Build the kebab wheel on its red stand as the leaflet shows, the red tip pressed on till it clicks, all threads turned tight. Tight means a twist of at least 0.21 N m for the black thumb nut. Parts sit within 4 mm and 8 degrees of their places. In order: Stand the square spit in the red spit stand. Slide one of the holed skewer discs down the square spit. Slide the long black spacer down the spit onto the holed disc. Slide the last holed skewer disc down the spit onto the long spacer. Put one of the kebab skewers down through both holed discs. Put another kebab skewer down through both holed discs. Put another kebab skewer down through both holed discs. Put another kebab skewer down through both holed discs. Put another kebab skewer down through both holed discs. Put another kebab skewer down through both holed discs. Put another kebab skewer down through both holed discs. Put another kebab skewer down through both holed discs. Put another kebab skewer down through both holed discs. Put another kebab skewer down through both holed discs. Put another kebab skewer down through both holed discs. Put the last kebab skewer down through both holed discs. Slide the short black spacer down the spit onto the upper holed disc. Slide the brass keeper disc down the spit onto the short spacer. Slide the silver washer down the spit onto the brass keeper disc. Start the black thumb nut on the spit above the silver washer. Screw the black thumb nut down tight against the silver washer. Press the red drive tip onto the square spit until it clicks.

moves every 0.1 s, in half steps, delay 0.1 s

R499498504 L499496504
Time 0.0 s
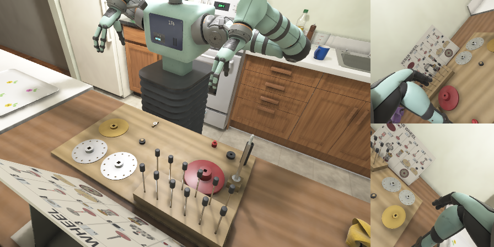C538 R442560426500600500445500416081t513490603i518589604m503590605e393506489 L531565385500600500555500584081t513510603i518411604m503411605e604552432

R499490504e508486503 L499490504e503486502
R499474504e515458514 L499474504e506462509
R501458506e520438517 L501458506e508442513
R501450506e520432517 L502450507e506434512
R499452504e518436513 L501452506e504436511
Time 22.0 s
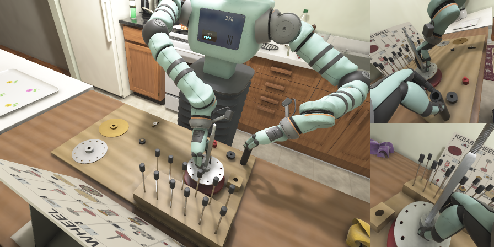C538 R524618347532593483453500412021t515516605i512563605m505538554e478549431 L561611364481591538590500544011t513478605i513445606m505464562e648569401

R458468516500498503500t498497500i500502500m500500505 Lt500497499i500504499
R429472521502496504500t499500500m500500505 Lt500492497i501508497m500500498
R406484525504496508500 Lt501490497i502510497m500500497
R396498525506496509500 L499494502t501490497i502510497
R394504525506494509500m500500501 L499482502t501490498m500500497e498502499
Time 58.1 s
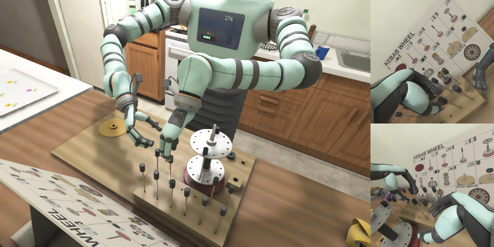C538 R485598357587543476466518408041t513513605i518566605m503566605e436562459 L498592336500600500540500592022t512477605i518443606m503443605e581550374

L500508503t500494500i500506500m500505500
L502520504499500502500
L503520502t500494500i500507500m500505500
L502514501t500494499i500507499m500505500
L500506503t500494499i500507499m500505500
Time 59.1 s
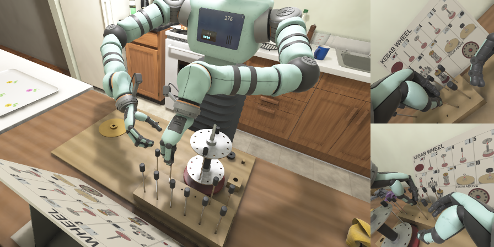C538 R485598357587543476466518408041t513513605i518566605m503566605e436562459 L498597336500600500540500592006t513470605i518454605m504449606e581552374

L502480501
L500460503
L502438504e498464493
L503422502
L500416503
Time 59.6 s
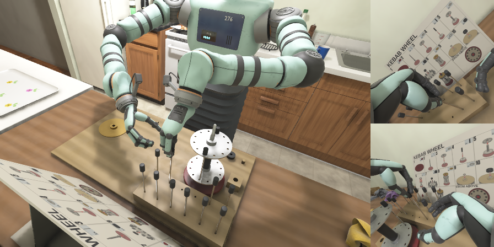C538 R485598357587543476466518408041t513513605i518566605m503566605e436562459 L498587336500600500540501592006t513469605i518454605m503449606e581548373

L502412504
L508406509
L517400518500502500500
L533404530500504500500
L546414545501504498500
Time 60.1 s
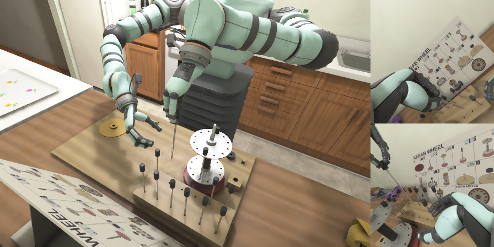C538 R485598357587543476466518408041t513513605i518566605m503566605e436562459 L500563339499600500541501591006t513469605i518454605m503449606e582535372

L561432556501506498500
L569450562501506498500
L572476567501506498500
L571500569501506498500
L554522551501506498500
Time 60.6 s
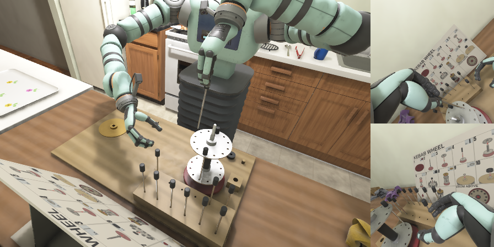C538 R485598357587543476466518408041t513513605i518566605m503566605e436562459 L518550354500600499546501589006t513469605i518454605m503449606e599525373

L532534531
L514528515
L504514505
hold
L499498504501500498500
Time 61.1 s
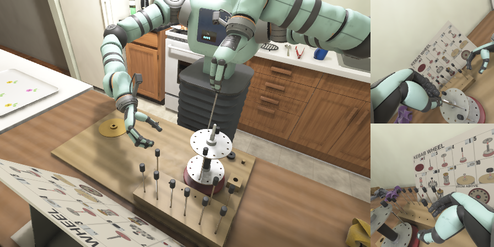C538 R485598357587543476466518408041t513513605i518566605m503566605e436562459 L524556359500600499548501588006t513469605i518454605m503449606e609527374

hold
hold
L496500505498500496500
L492504507496500492500
L495512506496500492500
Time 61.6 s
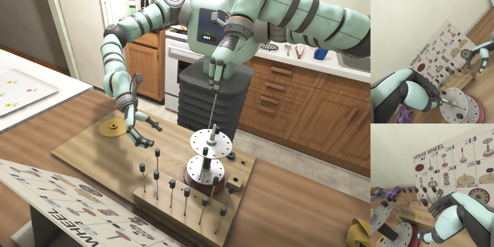C538 R485598357587543476466518408041t513513605i518566605m503566605e436562459 L523557360503600499548500588006t513469605i518454605m503449606e607526373

L499516504
L500510503
hold
hold
hold
